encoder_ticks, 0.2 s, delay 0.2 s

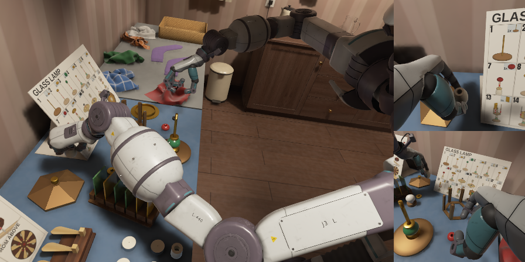R joints 113 83 -94 116 81 -36 38, 666 -359 929, 1 38 -92, 100 8 4, 18, tips 25 31 133, 25 86 135, 9 54 92. L joints 85 13 -50 73 20 -70 77, 977 -24 862, 19 -37 -91, -91 -42 -2, 17, tips 21 -34 153, 23 -86 154, 9 -56 79. Torso joints 407. Base. Camera 618 588 1481, -4 -79 -61, -99 -6 14
3335,2997,975,3373,2966,1634,2485,18,25,31,133,25,86,135,9,54,92,3019,2200,1482,2880,2278,1255,2918,17,21,-34,153,23,-86,154,9,-56,79,407,0,0,2048

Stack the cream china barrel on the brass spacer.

3334,2997,974,3372,2964,1634,2487,18,24,31,133,25,85,135,9,54,92,2988,2244,1478,3069,2330,1168,2895,1,23,-59,145,26,-62,147,9,-56,79,408,0,0,2048
